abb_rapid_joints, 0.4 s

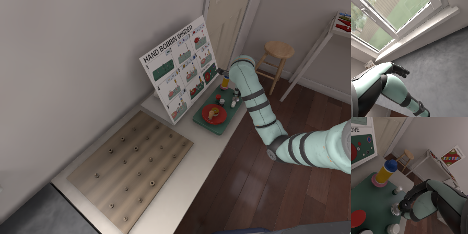R joints -1 20 69 111 39 -151 124, 71 -657 78, 1 0 -100, -79 -61 -1, 18, tips 11 23 104, 19 54 105, 5 54 104. L joints 68 -15 26 106 43 -162 57, 538 159 318, 0 0 -100, -100 0 0, 81, tips 13 10 103, 18 -89 104, 3 -90 105. Torso joints 267. Base. Camera 402 -136 612, -7 -60 -79, -100 8 3
T_ROB_R: MoveAbsJ [-0.6,20.0,68.9,110.9,38.7,-150.7,124.0], vmax, fine, tool0;
T_ROB_R: g_MoveTo 18.1;
T_ROB_R: Set_thumb [11.2,23.1,104.3];
T_ROB_R: Set_index [19.4,53.8,104.8];
T_ROB_R: Set_middle [5.3,53.8,104.3];
T_ROB_L: MoveAbsJ [67.8,-15.2,25.6,106.2,42.8,-161.9,56.6], vmax, fine, tool0;
T_ROB_L: g_MoveTo 80.6;
T_ROB_L: Set_thumb [12.8,10.3,103.3];
T_ROB_L: Set_index [17.8,-89.0,104.3];
T_ROB_L: Set_middle [3.4,-89.5,105.3];
Set_torso [266.5];
Set_base [0.0,0.0,0.0];

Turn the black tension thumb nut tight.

T_ROB_R: MoveAbsJ [6.4,20.0,72.3,107.5,29.8,-153.1,125.8], vmax, fine, tool0;
T_ROB_R: g_MoveTo 3.5;
T_ROB_R: Set_thumb [16.3,35.5,101.2];
T_ROB_R: Set_index [19.4,48.8,103.8];
T_ROB_R: Set_middle [5.3,50.7,103.3];
T_ROB_L: MoveAbsJ [67.9,-15.4,25.7,106.4,42.7,-162.1,56.6], vmax, fine, tool0;
Set_base [0.0,-0.1,0.0];
